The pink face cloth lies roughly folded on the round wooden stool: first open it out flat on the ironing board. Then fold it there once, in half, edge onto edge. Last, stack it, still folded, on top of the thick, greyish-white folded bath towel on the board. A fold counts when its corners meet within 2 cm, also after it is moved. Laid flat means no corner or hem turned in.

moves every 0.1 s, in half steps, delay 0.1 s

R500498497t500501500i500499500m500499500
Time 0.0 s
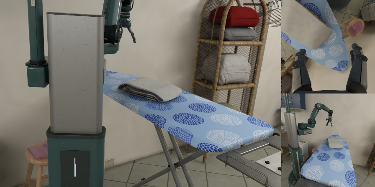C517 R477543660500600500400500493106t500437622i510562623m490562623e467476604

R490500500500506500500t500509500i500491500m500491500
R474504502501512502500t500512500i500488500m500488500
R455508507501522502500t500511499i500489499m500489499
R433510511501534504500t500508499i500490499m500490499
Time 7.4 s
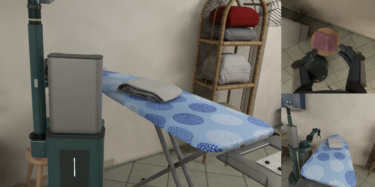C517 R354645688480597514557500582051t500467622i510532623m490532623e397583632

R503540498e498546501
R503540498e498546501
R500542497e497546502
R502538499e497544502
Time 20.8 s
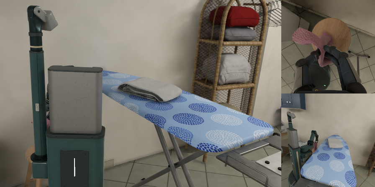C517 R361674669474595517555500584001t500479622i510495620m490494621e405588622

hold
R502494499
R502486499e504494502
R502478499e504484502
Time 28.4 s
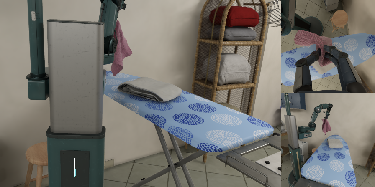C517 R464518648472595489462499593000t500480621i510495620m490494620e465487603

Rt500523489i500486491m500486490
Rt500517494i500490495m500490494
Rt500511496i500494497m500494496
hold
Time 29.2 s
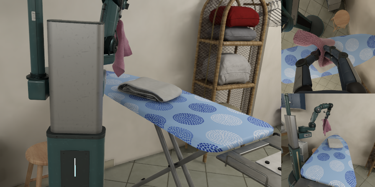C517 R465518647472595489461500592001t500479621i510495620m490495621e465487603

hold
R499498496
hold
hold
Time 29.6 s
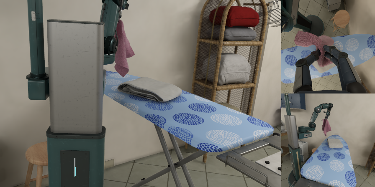C517 R465518647472595489461500592001t500479621i510495620m490495621e465487603

hold
hold
hold
hold
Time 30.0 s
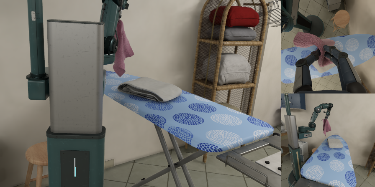C517 R465518647472595489461500592001t500479621i510495620m490495621e465487603

hold
hold
hold
hold
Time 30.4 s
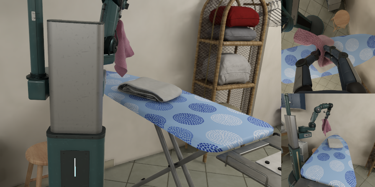C517 R465518647472595489461500592001t500479621i510495620m490495621e465487603

hold
hold
hold
hold
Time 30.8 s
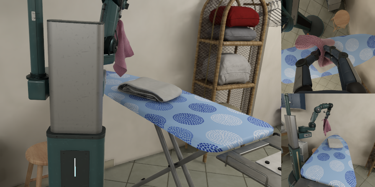C517 R465518647472595489461500592001t500479621i510495620m490495621e465487603

hold
hold
hold
hold
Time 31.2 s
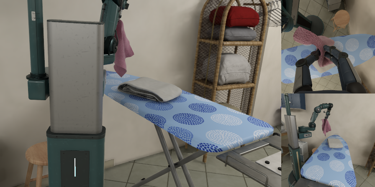C517 R465518647472595489461500592001t500479621i510495620m490495621e465487603

hold
hold
hold
hold
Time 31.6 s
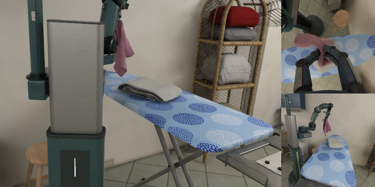C517 R465518647472595489461500592001t500479621i510495620m490495621e465487603

hold
hold
hold
hold
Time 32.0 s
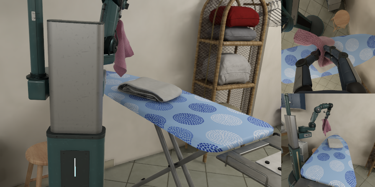C517 R465518647472595489461500592001t500479621i510495620m490495621e465487603

hold
hold
hold
hold
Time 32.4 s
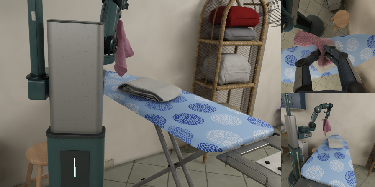C517 R465518647472595489461500592001t500479621i510495620m490495621e465487603

hold
hold
R513500490504496495500
R531500481507490490500
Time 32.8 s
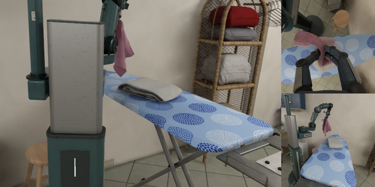C517 R465518647473596489461500592001t500479621i510495620m490495621e465487602

R552500470509486483500
R569502462511482479500
R580502456514478476500
R585502452515476473500t500514495i500493496m500491495
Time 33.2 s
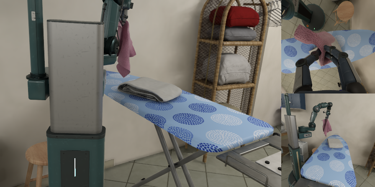C517 R476519642485599493452499588001t500479621i510495620m490495621e467485595

R584502445514474476500t500517493i500490494m500489493e517490431
R582502439511474481500t500520492i500488493m500487492
R579504432507474487500t500514495i500492496m500491495
R572506427504474492500i500493496m500492495
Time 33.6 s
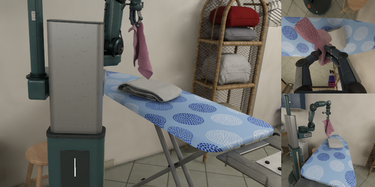C517 R495520630502600503436499577001t500480621i510495620m490494621e470483580

R567506423502474496500t500517493i500491494m500489493
R563508421499474498500t500520492i500488493m500487492
R560510418497474500500t500519492i500489493m500488492
R556514416494474502500t500520492i500488493m500487492
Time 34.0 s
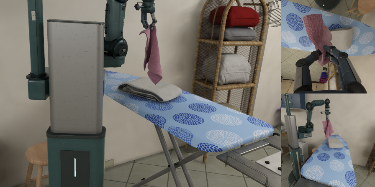C517 R512522611504600505421500561000t500480621i510495620m490494621e474483566

R550518414491476505500t500514495i500492496m500491495
R544522413491476505500t500515494i500491495
R539522419489476506500t500518492i500489493m500488492
R532520427488478504500t500515494i500491495m500491494
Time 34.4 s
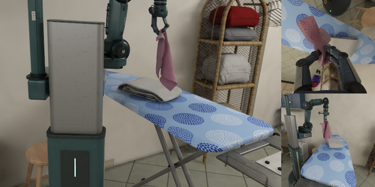C517 R523526592500600500411500545001t500480621i510495621m490494621e478483560

R524516446491484502500t500514495i500492495m500491495
R515510463494488502500t500512496i500493496m500493496
R505504484
hold
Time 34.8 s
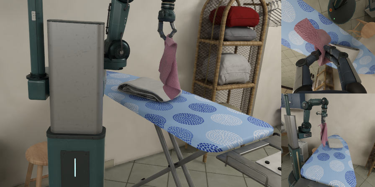C517 R528529581498600495406500535001t500480621i510495621m490494621e480483557

R497498502499500498500
hold
hold
hold
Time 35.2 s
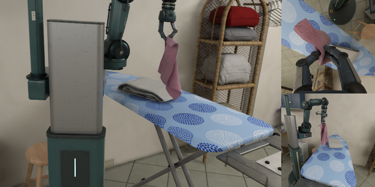C517 R528529580498600494406500534001t500480621i510495621m490495621e480483557

hold
hold
R498516501502504499500
R503534500504508499500
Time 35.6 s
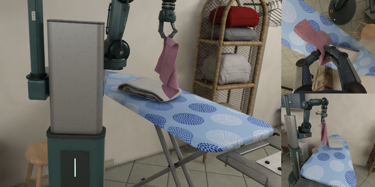C517 R529530580498600494406500535001t500480621i510495621m490495621e479483557

R507548500506512498500
R510558497508514497500t500515494i500491495m500490494
R520560493505510496500t500519492i500489493m500488492
R527556486503506498500t500522490i500486491m500486490
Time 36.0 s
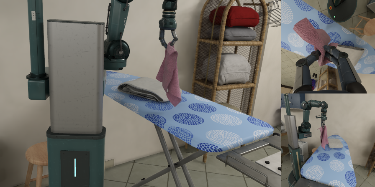C517 R530540580499600498409500542001t500480621i510495621m490495621e479483556

R533554484t500524488i500484490m500484489
R537552482t500527486i500483488m500482487
R539550482t500528485i500482487m500481486e536508510
R539548482500500497500e535508516
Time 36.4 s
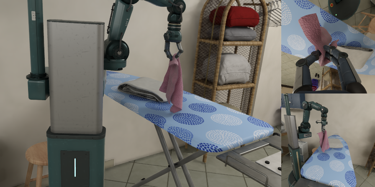C517 R539554576499600500410500544000t500480621i510495620m490494621e488485557

R538548483
R538546481500500497500
R541546478
R541546478503500498500
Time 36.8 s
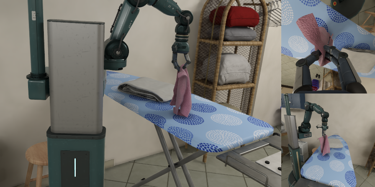C517 R549565571500600500410500544000t500480621i510495620m490494621e497488558

R541546481
R541546481500500497500
R539546482500500497500e542526503
R538546481502500496500
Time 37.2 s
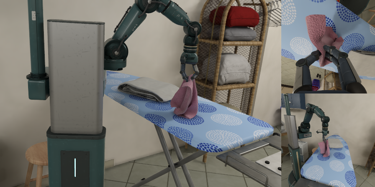C517 R558575566501600502410500544000t500480621i510495620m490494621e508494557

R541548481
R540548479
R540546479500500497500
R541546481502500496500t500525487i500484489m500483488
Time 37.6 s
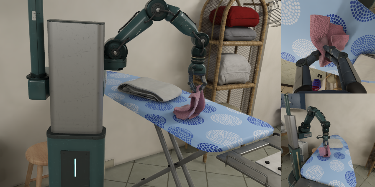C517 R568586562502600502410501544000t500480621i510495620m490494621e517502555

R541546481t500521491i500487492m500486491
R541546481502500499500t500518493i500489494m500489493
R540546479502500499500t500521491i500487492m500486491
R538546481502500496500t500524488i500485490m500484489
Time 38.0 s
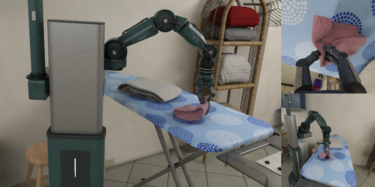C517 R577597557503600504410501544000t500480621i510495621m490494621e526514553

R539546482t500527486i500483488m500482487
R539544482t500528485i500482487m500481486
R532538486
R523528490500500497500t500523490i500486491m500485490
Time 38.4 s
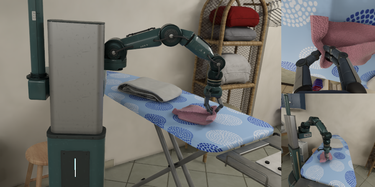C517 R586607552504600505410501544000t500480621i510495620m490494621e532528550

R511514494t500517493i500490494m500489493
Rt500511496i500494497m500493496
hold
hold
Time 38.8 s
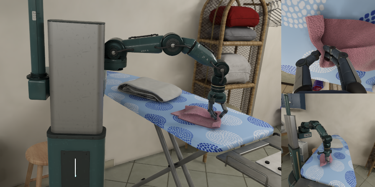C517 R589610551505600505410502544000t500480621i510495620m490495621e532531550

hold
hold
R496498505
R496498508
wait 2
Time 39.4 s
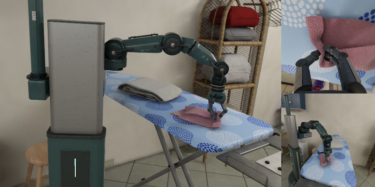C517 R589610552505600505410502545001t500479621i510495621m490495621e532531550

hold
Rt500510497i500498498m500497498
Rt500502499i500513502m500513502
Rt500494501i500526503m500525503
Rt500491501i500529502m500529502
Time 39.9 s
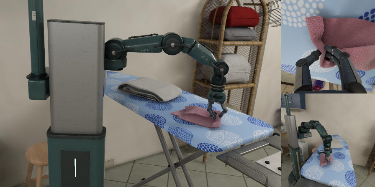C517 R589610552505600505410502544011t500480621i510505622m490505622e532531550

Ri500524501m500524501
Ri500513500
hold
hold
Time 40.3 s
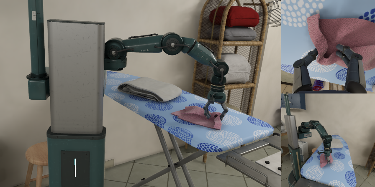C517 R589610552505600505410502544042t500471622i510527623m490527624e532531550

R498498501m500501500
R502498499500500497500
R505498496499500496500
R509498495498500494500
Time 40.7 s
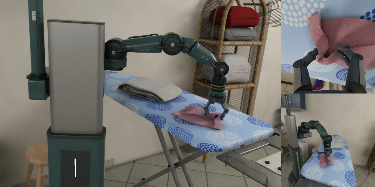C517 R590610551507600505410504544043t500471622i510528623m490528624e532531550

R515498493498500491500
R523498490497500487500
R526498488497502482500
R527498486495502481500
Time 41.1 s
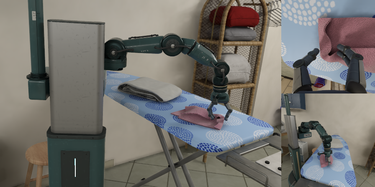C517 R595610549516599503412513545043t500471622i510528623m490528624e532532549

R523486487496500485500
R517472492497500490500
R505456496497502492500
R493442500
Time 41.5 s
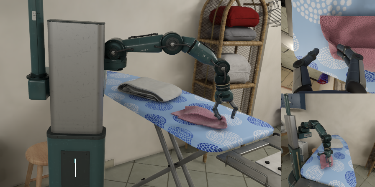C517 R600604546525597500413522545043t500471622i510528623m490528624e531528549

R469438506500506503500
R440440511502514509500
R417440514503520510500
R404438513503524513500
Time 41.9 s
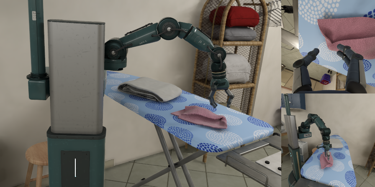C517 R588591548521598499417518553043t500471622i510528623m490528624e524511550

R400436514502526516500e439422519
R398434515502526516500e435432520
R399436517503526513500
R398436515503526513500
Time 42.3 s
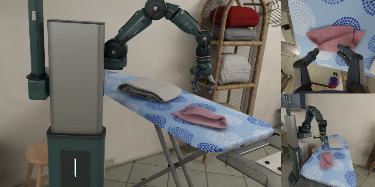C517 R567577551511599498428509569043t500471622i510528623m490528624e509494554

R404438513502524516500
R416446512503522513500
R435458510501518512500
R453470508502512509500
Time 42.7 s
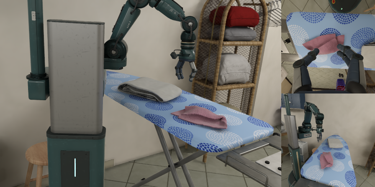C517 R550566553504600499438503579043t500471622i510528623m490528624e496487555

R472482506502506506500
hold
hold
R497500502500502500500
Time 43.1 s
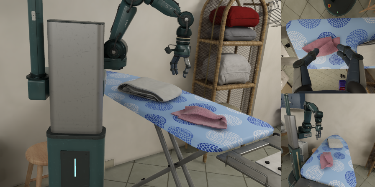C517 R545563554500600500442500581043t500471622i510528623m490528624e491486556

R498504507499508498500
R498512514496518498500
R500522523496530498500
R500530530496540495500
